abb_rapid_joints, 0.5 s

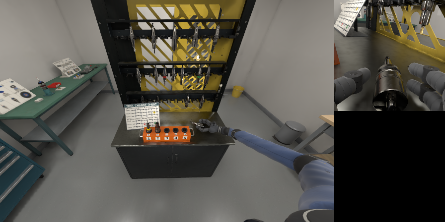R joints 33 55 -58 68 -6 41 138, 900 -448 34, 64 74 -19, 76 -64 6, 62, tips 0 -43 177, 15 41 178, -15 41 178. Torso joints 867. Base. Camera 142 -21 845, 78 -10 -62, -13 -99 -1
MoveAbsJ [33.3,55.4,-58.2,68.0,-5.8,40.5,138.4], vmax, fine, tool0;
g_MoveTo 61.9;
Set_thumb [0.0,-43.0,176.9];
Set_index [15.2,41.5,178.1];
Set_middle [-15.2,41.4,178.1];
Set_torso [867.2];
Set_base [0.0,0.0,0.0];

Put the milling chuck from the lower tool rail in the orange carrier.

MoveAbsJ [32.3,53.5,-57.1,65.4,-4.1,44.0,137.9], vmax, fine, tool0;
g_MoveTo 55.5;
Set_thumb [0.0,-40.5,176.3];
Set_index [15.2,37.5,177.5];
Set_middle [-15.2,37.5,177.6];
